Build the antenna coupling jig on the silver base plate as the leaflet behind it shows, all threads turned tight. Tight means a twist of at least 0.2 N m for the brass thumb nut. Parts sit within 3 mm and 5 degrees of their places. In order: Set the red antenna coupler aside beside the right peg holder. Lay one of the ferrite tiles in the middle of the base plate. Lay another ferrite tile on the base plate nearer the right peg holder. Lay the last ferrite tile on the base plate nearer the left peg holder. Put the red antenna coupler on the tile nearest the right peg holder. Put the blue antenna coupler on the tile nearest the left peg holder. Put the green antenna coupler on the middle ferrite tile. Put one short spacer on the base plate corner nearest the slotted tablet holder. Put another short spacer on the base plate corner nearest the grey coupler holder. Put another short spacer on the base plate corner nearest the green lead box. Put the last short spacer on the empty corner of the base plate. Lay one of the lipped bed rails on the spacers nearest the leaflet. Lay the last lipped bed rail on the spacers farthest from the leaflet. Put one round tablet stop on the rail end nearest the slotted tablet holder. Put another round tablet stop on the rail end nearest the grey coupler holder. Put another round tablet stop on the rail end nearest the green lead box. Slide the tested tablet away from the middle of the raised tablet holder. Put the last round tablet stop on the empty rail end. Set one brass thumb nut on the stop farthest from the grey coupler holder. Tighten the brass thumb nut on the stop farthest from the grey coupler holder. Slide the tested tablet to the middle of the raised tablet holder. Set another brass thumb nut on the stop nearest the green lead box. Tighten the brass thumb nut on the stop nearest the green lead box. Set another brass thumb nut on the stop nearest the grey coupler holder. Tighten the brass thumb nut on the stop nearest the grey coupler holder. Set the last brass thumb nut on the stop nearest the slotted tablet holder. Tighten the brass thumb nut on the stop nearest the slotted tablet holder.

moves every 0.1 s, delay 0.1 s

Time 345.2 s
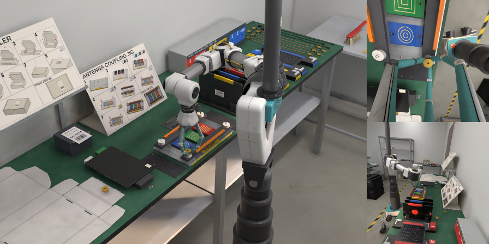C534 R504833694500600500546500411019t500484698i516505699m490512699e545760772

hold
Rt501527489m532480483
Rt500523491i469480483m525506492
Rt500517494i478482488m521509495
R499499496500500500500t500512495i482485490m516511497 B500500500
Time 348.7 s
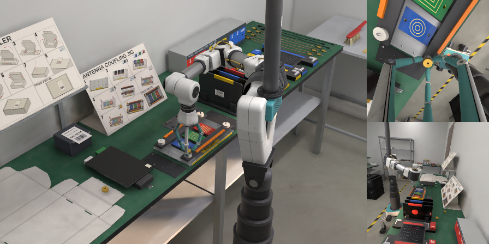C534 R504832694500600500585500447032t500477699i519511699m481511699e544759772

hold
hold
R501499498
hold
hold
Rt500503500i497499500m502499500
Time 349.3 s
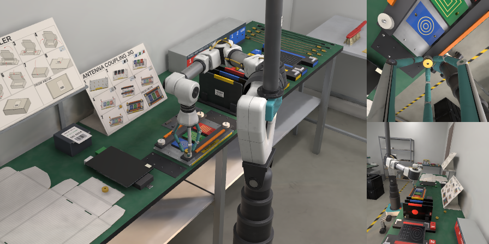C534 R504832694500600500592500461032t500478700i520511700m480511699e544758773

R500500499t500506500i495497500m507496500
Rt500506500m509495500
Rt500501500i495497500m504497500
R501499499500504501500t500506498i493496498m506496498
R501499499501509501500t500518493i479488491m520488491
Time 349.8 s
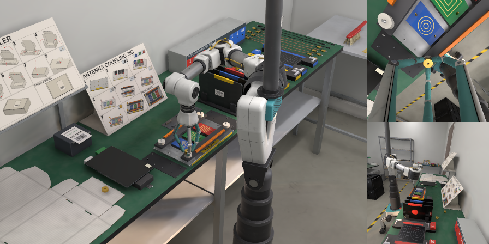C534 R504832694500600500592500460022t500482700i515509700m485508700e544758773

R501499499501513500500t500528489i468481484m532482484
R501499499500515500500t500522492i474485488m527484487
R501499499500516500500
R501499499500516500500i473488489
R501499499500516500500i472489488m525482488
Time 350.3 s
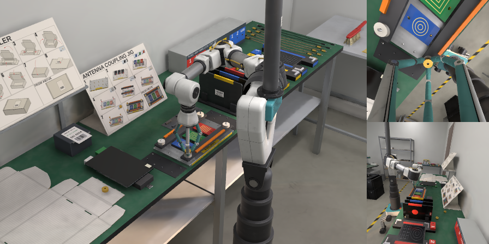C534 R504833694500600500583500444019t500484699i515506699m487510699e544759773

R501499499500515500500t500523491i468488486m528479485
R501498499500515500500t500526490i464487483m530475483
R501498499500515500500t500528489i460486481m533472480
R501498498501516500500i459488481
R501498498501515500500i459490481m532470480
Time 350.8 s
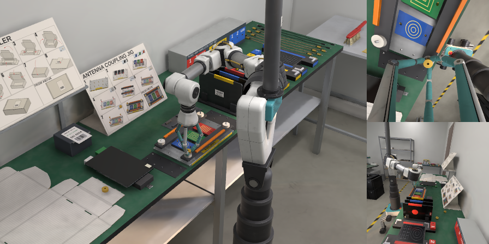C534 R504833694500600500570500428018t500485698i516503699m489512699e545760772

R501498498500511500500i458491481m531469480
R501498498500506500500i458493481m530467480
Ri457494481m529466480
Ri457495481m528465480
Ri456496481
Ri456497481m527464480
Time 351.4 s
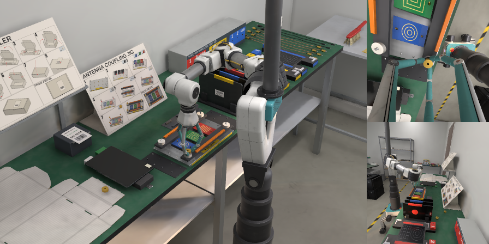C534 R504833694500600500561500421018t500485698i515503699m489512699e545761772

R501498498500502500500
R501498498500505500500i456499481m527462479
R501498498500508500500
R501498498500510500500t501528489i455501481m526461479
R501498498500509500500
Rt501527489i455503482m525459479
